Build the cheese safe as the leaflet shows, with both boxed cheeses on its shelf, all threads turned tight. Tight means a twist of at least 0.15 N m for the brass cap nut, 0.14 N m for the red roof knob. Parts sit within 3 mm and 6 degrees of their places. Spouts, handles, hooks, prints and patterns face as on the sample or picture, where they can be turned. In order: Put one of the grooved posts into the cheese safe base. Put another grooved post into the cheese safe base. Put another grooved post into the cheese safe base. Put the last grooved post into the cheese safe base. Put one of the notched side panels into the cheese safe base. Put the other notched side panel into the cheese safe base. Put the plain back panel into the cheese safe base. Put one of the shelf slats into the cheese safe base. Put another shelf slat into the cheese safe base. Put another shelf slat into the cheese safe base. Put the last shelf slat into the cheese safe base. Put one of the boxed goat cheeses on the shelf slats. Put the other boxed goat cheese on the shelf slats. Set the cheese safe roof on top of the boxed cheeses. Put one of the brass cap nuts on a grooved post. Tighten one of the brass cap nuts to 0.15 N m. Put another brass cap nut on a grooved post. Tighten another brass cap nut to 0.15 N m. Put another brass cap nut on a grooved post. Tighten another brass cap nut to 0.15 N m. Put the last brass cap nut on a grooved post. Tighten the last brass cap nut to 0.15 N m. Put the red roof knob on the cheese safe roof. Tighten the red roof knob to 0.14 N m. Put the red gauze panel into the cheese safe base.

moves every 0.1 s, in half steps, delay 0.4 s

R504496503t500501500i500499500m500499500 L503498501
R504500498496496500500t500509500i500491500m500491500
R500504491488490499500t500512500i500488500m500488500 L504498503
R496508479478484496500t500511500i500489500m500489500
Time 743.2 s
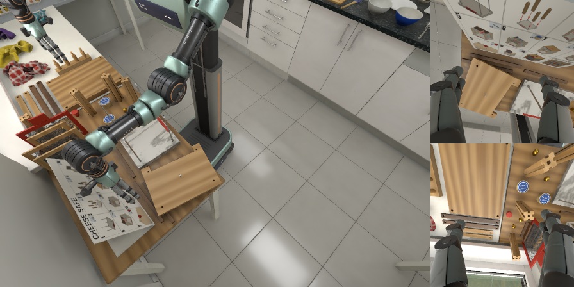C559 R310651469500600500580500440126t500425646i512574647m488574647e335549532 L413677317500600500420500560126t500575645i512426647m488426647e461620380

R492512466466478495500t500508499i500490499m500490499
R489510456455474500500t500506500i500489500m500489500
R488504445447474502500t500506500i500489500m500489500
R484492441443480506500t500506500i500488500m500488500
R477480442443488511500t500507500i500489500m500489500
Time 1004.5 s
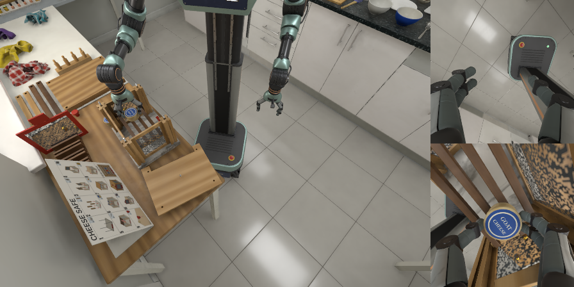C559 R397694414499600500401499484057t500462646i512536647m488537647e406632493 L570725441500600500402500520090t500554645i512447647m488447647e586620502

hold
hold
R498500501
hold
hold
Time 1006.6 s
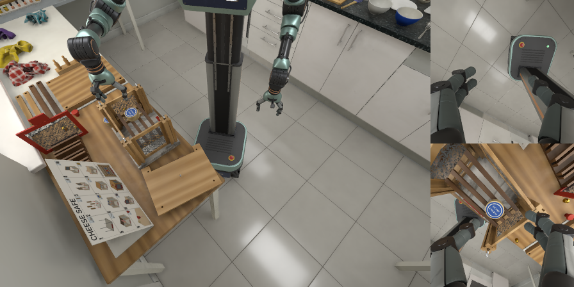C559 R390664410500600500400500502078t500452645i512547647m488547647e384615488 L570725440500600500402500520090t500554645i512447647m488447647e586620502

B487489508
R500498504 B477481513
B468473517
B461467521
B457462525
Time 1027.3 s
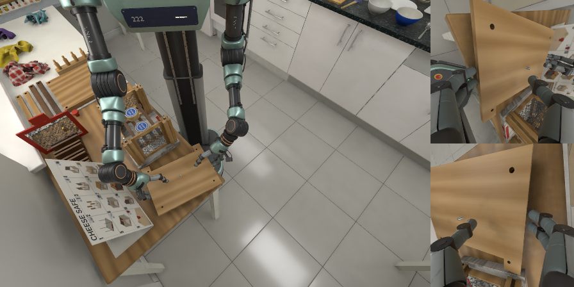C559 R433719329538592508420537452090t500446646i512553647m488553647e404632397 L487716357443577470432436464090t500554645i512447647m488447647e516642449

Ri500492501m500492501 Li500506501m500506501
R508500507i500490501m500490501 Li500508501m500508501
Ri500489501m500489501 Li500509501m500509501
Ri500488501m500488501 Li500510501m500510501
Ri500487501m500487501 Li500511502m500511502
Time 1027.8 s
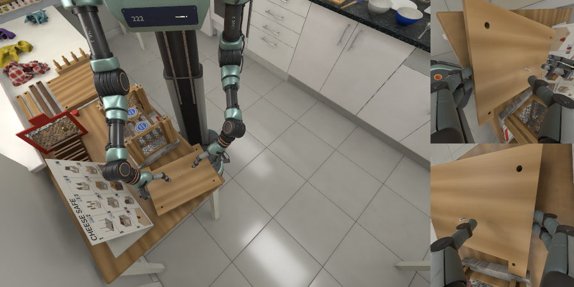C559 R435720330537593507420536452096t500447646i512560646m488559646e405633399 L484716356445578470432437463095t500554645i512442646m488441646e514642447

Ri500486502m500486502 Li500511502m500512502
R509486509i500486502m500486502 L491486496i500512502m500512502
R509470509i500485502m500485502 L491468496i500513502m500513502
R508446503501502497500i500485502m500485501 L491442487498502505500m500514502
R509426495501506497500i500484502m500484501 L493422472498506505500i500515501m500515501
R507416487503510496500i500484501m500484501 L493410454497510504500i500516501m500516501
R504410478503510496500i500483501m500483501 L492406444497512504500
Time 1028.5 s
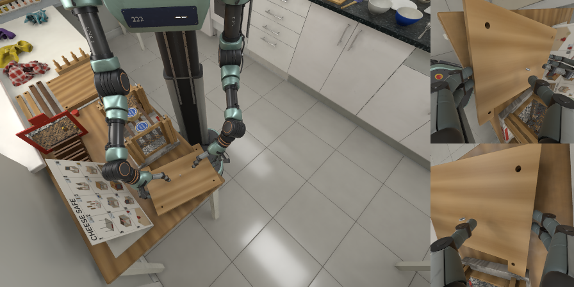C559 R435718330537593507420535452094t500446646i512557646m488557646e405633399 L485715356445578471431437463095t500554645i512442646m488442646e514642448

R503410471502510495500i500482500m500482500 L491406437496512506500i500517501m500517501
R503410470502510495500 L490406436496512506500i500517501m500517501
R503412470503510496500i500481500m500482500 L486406437498512505500i500518501m500518501
R503412470503510496500m500482500 L485406438498512505500i500518501m500519501
R503410470502512495500 L484406437496512506500i500519501m500519501
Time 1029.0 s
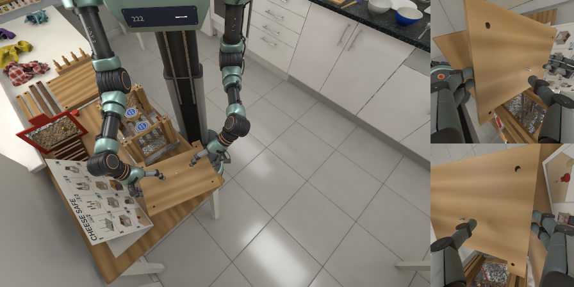C559 R433698325537593503416535458093t500446646i512556647m488556646e405635402 L485695347443578475428438468094t500554645i512443646m488443646e514642442

R504408469500512496500i500482501m500482501 L483406435496512506500i500519501m500519501
R505414470500510496500 L483410439496510506500i500519501m500520501
R505418470502508495500i500481501 L482414442496510506500i500520501
R507436479502506495500m500481501 L482430455496510506500m500520501
R510454488500504496500i500480500 L483450471m500520500
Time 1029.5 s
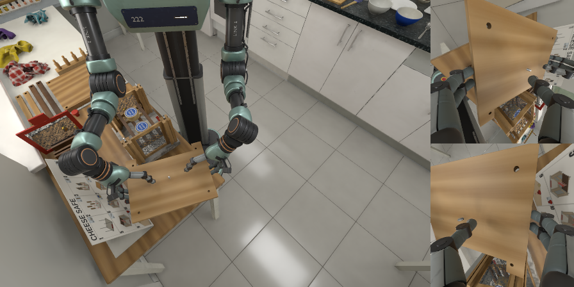C559 R430675315537593499412535469091t500446646i512554646m488554646e403631395 L485673330441578482425438476093t500554645i512445646m488444646e516640422

R513472498m500480500 L483468484498504505500i500519500m500520500
R515484504 Li500519500
Ri500479500
R517494507m500480500 L485494501497500508500
hold
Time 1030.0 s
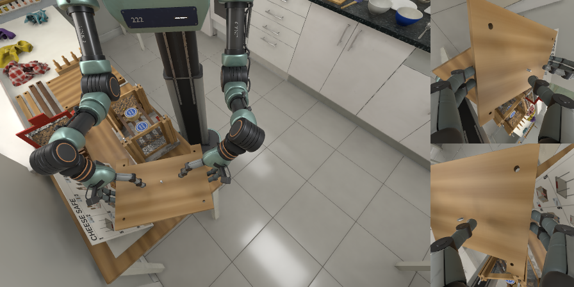C559 R428660307537593496410535475092t500446646i512555646m488555646e402626387 L484657318440579486424438481091t500554645i512446647m488446646e516634404

Ri500479500m500479500 Lm500520500
Lm500520501 B501500499
Ri500478500 B500501497
B499503495
L483492502 B498504492
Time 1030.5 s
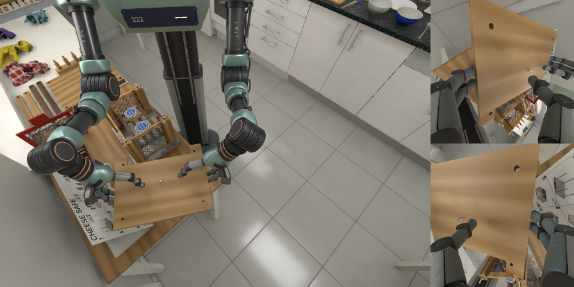C559 R428659307536593496409534475091t500446646i512554646m488554646e402626386 L484656318440579486424438482090t500554645i512447646m488447646e516633403

Rm500478501 B497505490
Ri500477500 B496507488
R517494507m500478500 B496508486
B496508485
B496508484
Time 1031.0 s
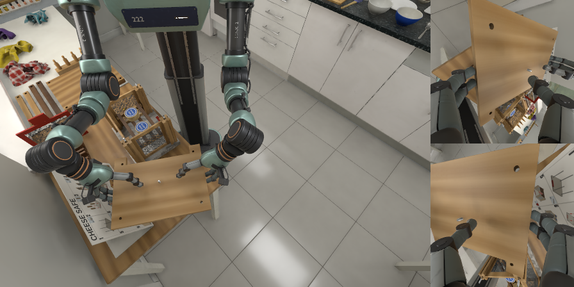C559 R426659308536593496409534477091t500446646i512554646m488554646e402626387 L482656318440579488423438483090t500554645i512447646m488447647e516633402

B496508483
Li500518501 B496508483
B495508484
B495508485
B496507486
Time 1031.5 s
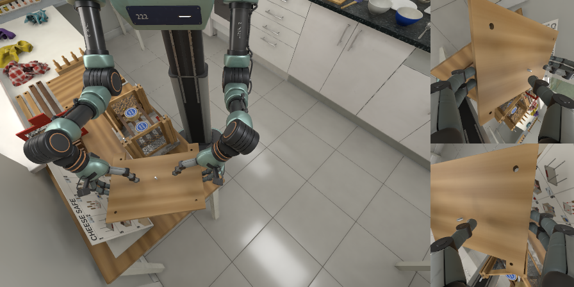C559 R422659312536593494408534482090t500446646i512553647m488553647e402625393 L479656319439579491422438487090t500554645i512447646m488447647e517633401

B497506488
Ri500477500 B497505490
B498504492
B499503494
Lm500521500 B499502497
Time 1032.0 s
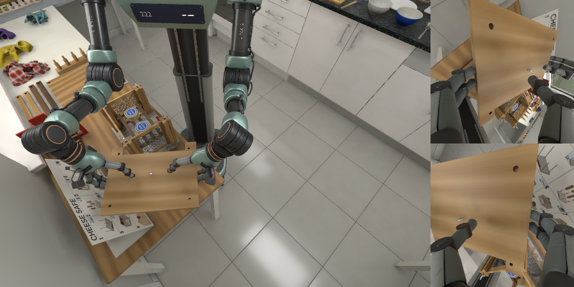C559 R418659317535593491407534488090t500446646i512553647m488553647e403625399 L475656321439579494422438492090t500554645i512447647m488447647e518633400

B499502495
B496507485
Ri500478499 Li500518500 B492516469
B487525453
B485531442
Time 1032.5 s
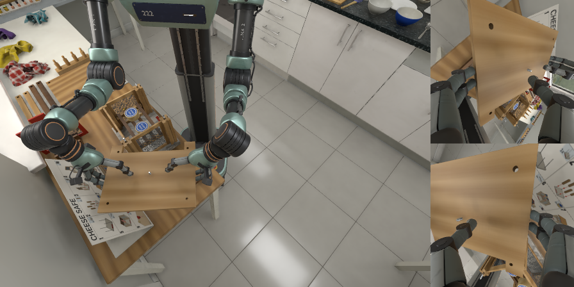C559 R416659319535593491407534490090t500446646i512553647m488553647e403625401 L474656321438579496421438494090t500554645i512447647m488446647e518633400

B484534436
R526494503499498494500 B484534435
B485531440
B487526448
Lm500521500 B490519461
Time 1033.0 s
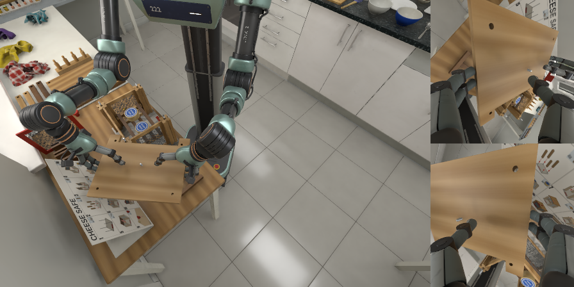C559 R406659333533593485406534505089t500446646i512553647m488553647e406626414 L463656326439579506421439506090t500554645i512447647m488447647e520633397

B495511478
Ri500479500 B497505490
B494503488
B488507475
Rm500480500 B481513460
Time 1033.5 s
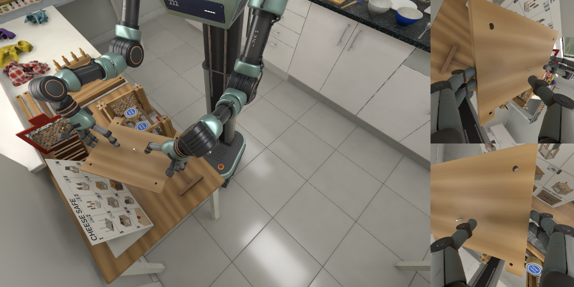C559 R399659351530593479409535523089t500446646i512553647m488553647e414625432 L454656333441579517424438521090t500554645i512447647m488447647e522633392

B475517448
B470520438
Li500517500 B467523431
B466524428
B466524427
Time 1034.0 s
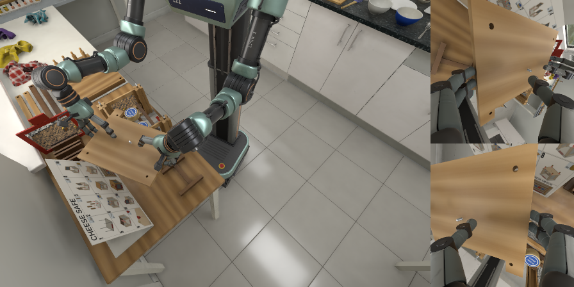C559 R393660364528593476412535532090t500446646i512553647m488553647e418626442 L446656341443579523426439528090t500554645i512447647m488447647e522633393

R516496487 B469523432
Ri500479500m500481500 B472520440
Rm500481500 B476516449
Rm500481500 B481513460
Rm500481500 B489508475
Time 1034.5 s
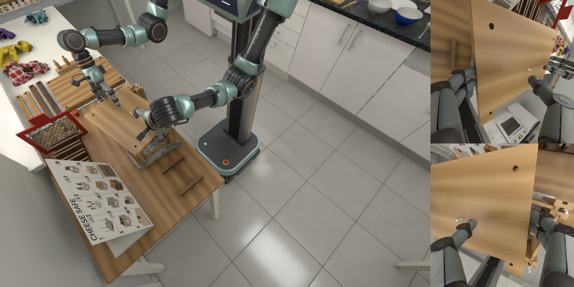C559 R391659405521593469423535554090t500446646i512553647m488553647e433626472 L436656369451579537437438547090t500554645i512447646m488447647e521633398

Rm500481500 B495503488
Ri500480500m500481500
Rm500481500 Lm500522500
Rm500481500
Rm500481500
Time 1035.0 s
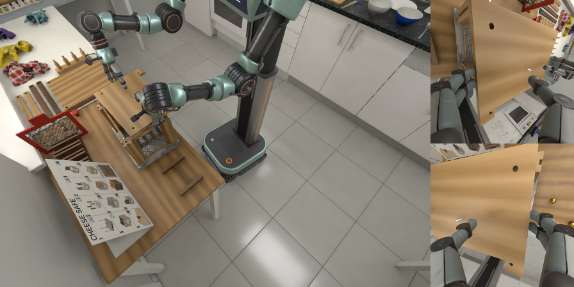C559 R394659427516593467432535565090t500446646i512553647m488553647e448625489 L433656384457579544445438556090t500554645i512447646m488447647e521633400

Rm500481500
Rm500481499
Li500516501
R513496487
hold
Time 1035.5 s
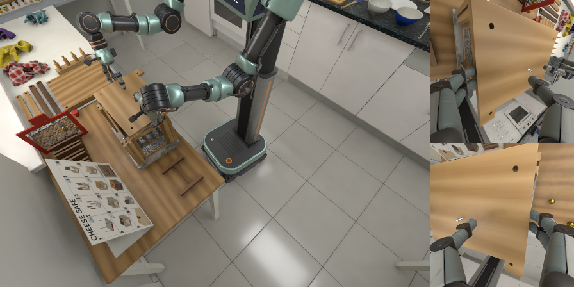C559 R393659427516593467432535565090t500446646i512553647m488553647e448625490 L432656384457579544445438556090t500554645i512447646m488447647e521633401

hold
hold
Rm500482500 L491492513
R511500486496500497500 L482498509504504507500
R500508482495502498500 L470504502504506507500
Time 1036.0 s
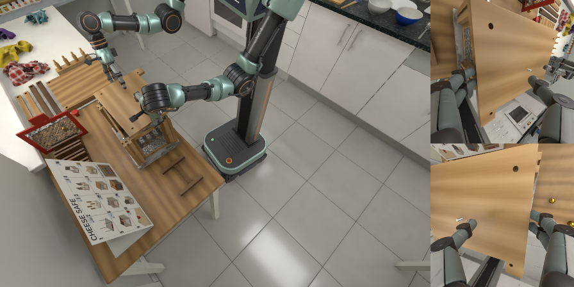C559 R393659426516593467432535565090t500446646i512553647m488553646e448625490 L432656384457579544445438556090t500554645i512447647m488447646e521633401

R489516479494506496500 L455512496504508507500
R484520477494508496500 L447516493504508507500
R489516479495506498500 L453512497504508507500
R498508483495502498500 L465504502504506507500
R509500487495500498500 L480498510i500517500
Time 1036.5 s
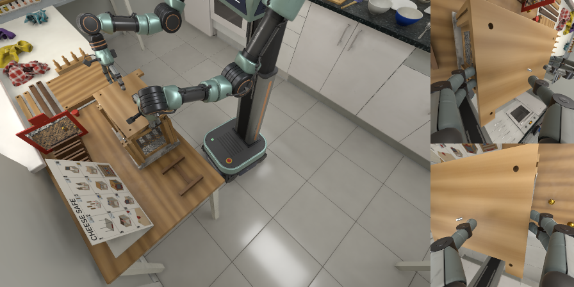C559 R392661426515593466434535566090t500446646i512553647m488553646e448625489 L429658382458579545447438558090t500554645i512447647m488447647e519631399

Rm500482501 L490494516
R516494487
Li500516500
Ri500481500 Lm500521500
hold
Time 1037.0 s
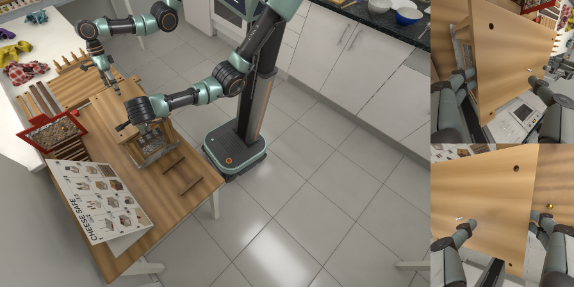C559 R387665424513593465437535569090t500446646i512553647m488553646e445623489 L422662378460579547450438561090t500554645i512447647m488447646e512626395

R511498486m500483500 L488498517508500503500
R511502486499498494500 L488504515i500515500
R511500486 L490502516509500504500
hold
hold
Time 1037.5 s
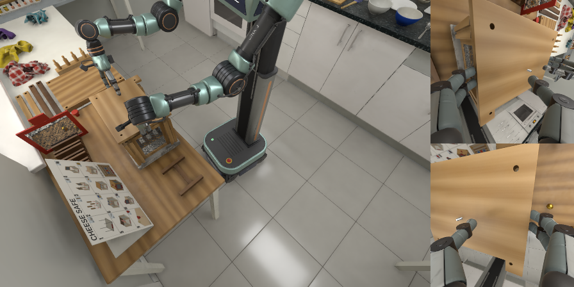C559 R387665424513593465437535569090t500446646i512553647m488553647e445623489 L422662378460579547450438561090t500554645i512448647m488447646e512626395

hold
Li500514501
R517498489 L493496517
R517502489495498498500 L493498517504502504500
R516502487 L493500517
R514502488 L493502517
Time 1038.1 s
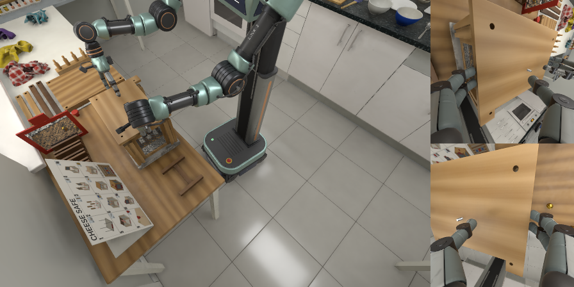C559 R386666424514593466437535570090t500446646i512553647m488553647e444622488 L422663378460578548449438559090t500554645i512448646m488447646e512625394

R514504488 L493502517505500506500
R514506488 L493502517m500520500
R514504488 L493502517
R516504487 L493504517
R514504488 L491502518
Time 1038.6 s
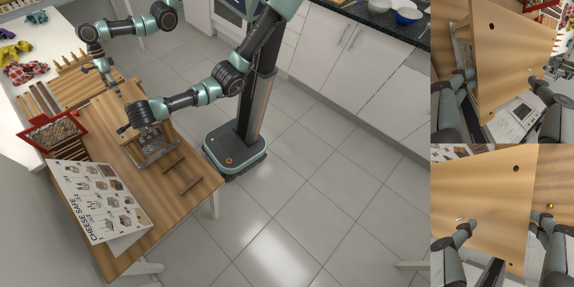C559 R386668424514593466437535570090t500446646i512553647m488553647e444622489 L422665378461578548449438560090t500554645i512447647m488447646e512625394

R514502488 L491502518i500514501
R514498488
L493494517
hold
hold
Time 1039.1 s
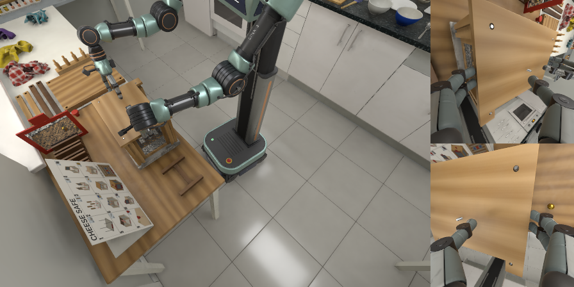C559 R386671424514593466437535570090t500446646i512553647m488553647e445623489 L422668378460578548449438560090t500554645i512447647m488447646e512625394

R515500486 L492496515
R515504486m500483500 L492502515
R513504487m500483499 L490504516
R513504487 L490502516504502504500
R513500487 L490498516
Rm500484500 Li500513500
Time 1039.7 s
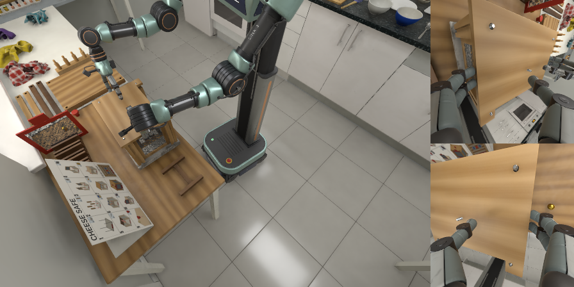C559 R386672424514593466437535570090t500446646i512553647m488553647e445623489 L422669378460578548449438560090t500554645i512447647m488447646e512625394

hold
hold
R505494497 L498492505
R498492505 L507490496m500519501
R496484509496500497500 L510484493i500511501
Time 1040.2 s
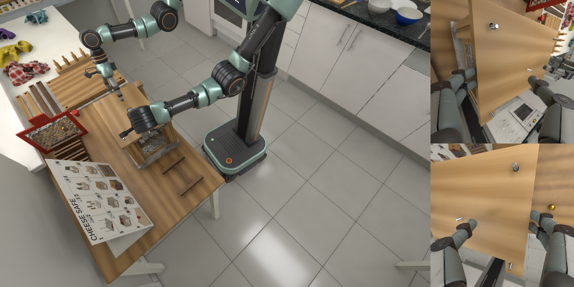C559 R386673424513593466437535570090t500446646i512553647m488553646e445623489 L422671378461579548449438560090t500554645i512447647m488447646e511625394

R496474509i500487500m500490500 L510474493i500507501m500514500
R501466506i500492499m500495500 L508466498i500503501m500509500
R504466503i500497500m500499501 L505468502i500496500m500502500
R502480504i500511500m500509500 L504480500i500490499m500489500
R501492502i500515500m500512500 Li500490499m500485499
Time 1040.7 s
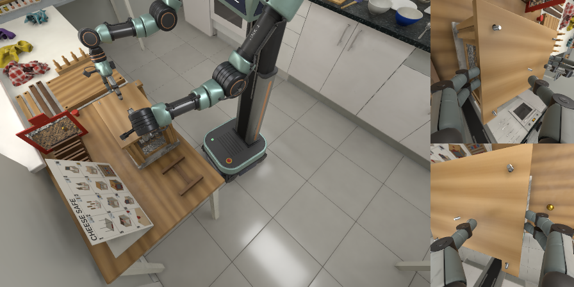C559 R385673425515593465437536569081t500446646i512544647m488544647e443622490 L423669376460577549450437559082t500554645i512455647m488455648e513625392

Ri500513500m500511500 L501498502m500487499
hold
hold
Ri500502500 Li500499500m500498500
R504496504 L505498502
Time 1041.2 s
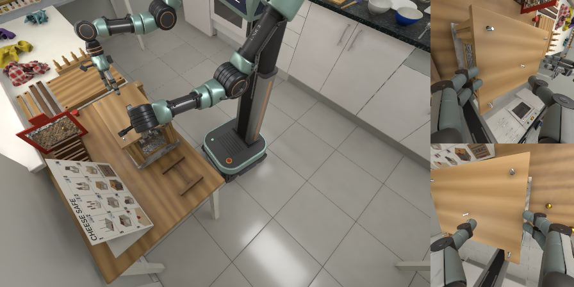C559 R385667426515592464437537569083t500446646i512545647m488546647e442622491 L424664376459577550451436559085t500555645i512451647m488455648e513625392

R504496504 L506498504
hold
hold
R503498501
hold
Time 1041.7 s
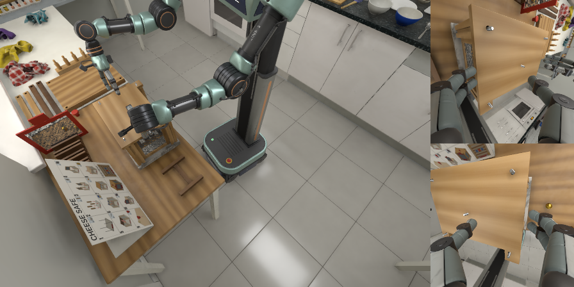C559 R385667426515592464437537569089t500446646i512553647m488553647e443622491 L424664376459577550451436559090t500554645i512448647m488447647e513625392

R502498508t500507500i500495500m500495500 L506492504
R497502524504498503500t500512500i500489500m500490500 L519482506497500499500
R490506547507496505500i500489500m500490500 L539482510494500496500
R485510573511494508500t500507500i500489500m500489500 L564498517492502493500
R480516593513492509500t500504500i500489500m500489500 L588514523490502494500
R475518602516490510500t500503500i500488500m500489500 L598530525489502492500
R474518605518490509500t500507499i500488499m500488499 L599538524489502492500
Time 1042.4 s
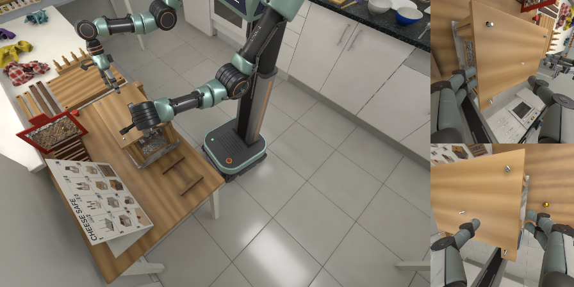C559 R384667430514593466436535569075t500454646i512546647m488546647e443623492 L426662377460577549451437560090t500554645i512447647m488447647e515627393

R474520603516490510500t500512499i500489499m500489499 L598542522489502492500
R475528598516490510500t500512500i500494500m500494500 L594544522488502490500
R476536595518490509500t500504500i500499500m500499500 L595544524488502490500
R477548588517490507500t500507499i500493499m500492499 L595544524489502492500
R483560573515490508500t500504500i500498500m500498500 L596544521489502492500
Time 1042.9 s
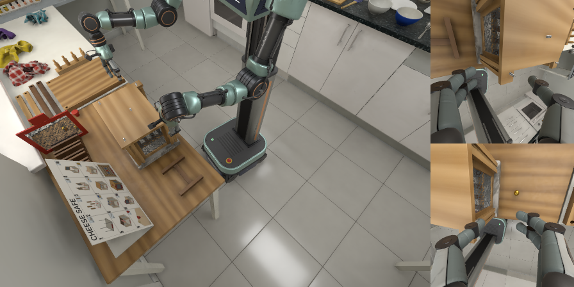C559 R377673456508598480428520567050t500463645i512530647m488530647e441626505 L451669382466585541447447566090t500554645i512447647m488447647e533637400

R489564550513492509500t500509498i500494498m500494498 L596544521488504490500
R497552526510494506500t500501500i500501500m500501500 L594544522488502490500
R502536508506496504500t500499501i500502501 L596544521488502490500
L598546522488502490500
R502502499 L598546522489502492500
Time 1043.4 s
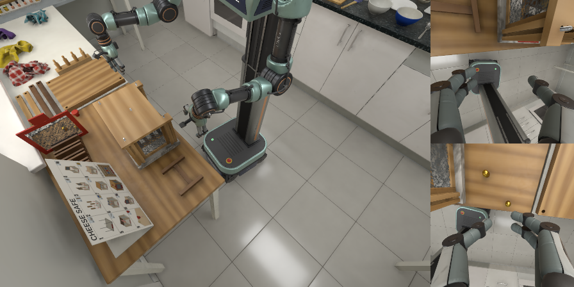C559 R371686479502600496421504562031t500475645i512523646m488523646e441628517 L477681388474591531445459573090t500554645i512447647m488447647e557642410

L595542524489502492500
L597544523488502490500
L595544524488502490500
L594544522488502490500
L594546522489502492500
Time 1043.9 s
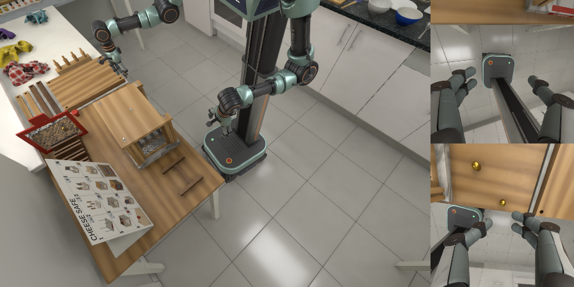C559 R371693482500600500420500560032t500475646i512524647m488523646e443628516 L503694393482596522443472577090t500554645i512447647m488447647e581638418

L598548522488502490500
L594548522488502490500
L590552522488502490500
L580558520489502492500
L562556516490502494500
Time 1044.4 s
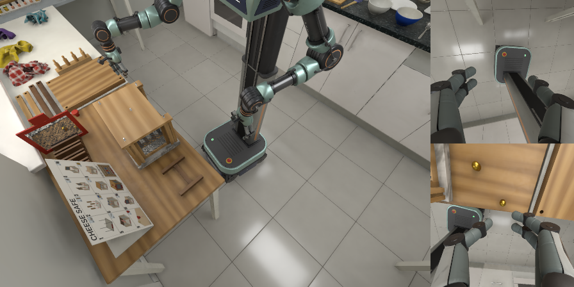C559 R371693481500600500420500560032t500475646i512524647m488523646e442628516 L530707399491599511443485581090t500554645i512447647m488447647e601627426

L539546511493502495500
L521532505496500496500
L507514501
hold
hold
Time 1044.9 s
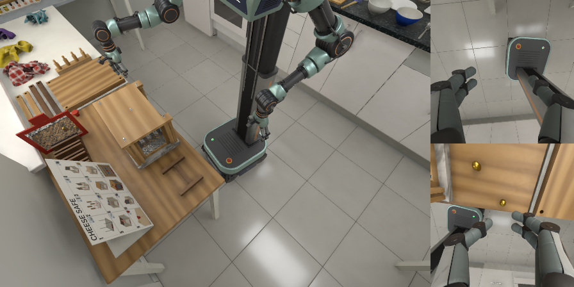C559 R371693481500600500420500560032t500475646i512524647m488523646e442628516 L549720403498600502444497583090t500554645i512447647m488447647e609619434

hold
L501500502
R501500502 L501502502
R501510502e499512498 L501510502e500512500
R503524501e499528498 L503526501e502528499
R503540501e499540498 L503540501e500540500
R503550501e500542496 L502550499e496546500
